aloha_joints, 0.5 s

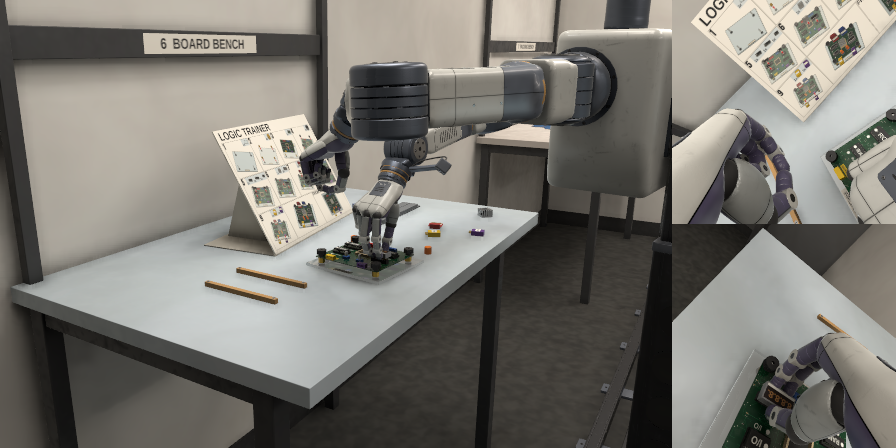R joints 76 -2 -99 85 81 -42 -5, 399 236 48, -1 5 -100, -5 100 5, 14, tips 16 33 124, 24 62 125, 6 62 125, -10 43 56, -22 42 51. L joints 90 81 -93 130 58 -65 58, 469 311 161, -1 0 -100, -100 -1 1, 0, tips 17 -39 106, 19 -51 108, 7 -44 68, -10 -41 60, -22 -40 54. Torso joints 674. Base. Camera -324 1189 433, 64 -72 -27, -75 -66 0
[1.566, 1.405, -1.628, 2.274, 1.007, -1.139, 1.005, 0.00, 0.017, -0.039, 0.106, 0.019, -0.051, 0.108, 0.007, -0.044, 0.068, -0.010, -0.041, 0.060, -0.022, -0.040, 0.054, 1.334, -0.041, -1.721, 1.484, 1.408, -0.726, -0.087, 0.15, 0.016, 0.033, 0.124, 0.024, 0.062, 0.125, 0.006, 0.062, 0.125, -0.010, 0.043, 0.056, -0.022, 0.042, 0.051, 0.674, 0.000, 0.000, 0.000]

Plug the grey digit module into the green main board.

[1.566, 1.405, -1.628, 2.270, 1.010, -1.137, 1.002, 0.00, 0.017, -0.041, 0.106, 0.020, -0.049, 0.106, 0.007, -0.044, 0.068, -0.010, -0.041, 0.060, -0.021, -0.040, 0.054, 1.293, -0.041, -1.694, 1.471, 1.379, -0.752, -0.105, 0.00, 0.019, 0.060, 0.113, 0.022, 0.047, 0.120, 0.006, 0.048, 0.119, -0.010, 0.043, 0.056, -0.021, 0.041, 0.052, 0.673, 0.000, 0.000, 0.000]
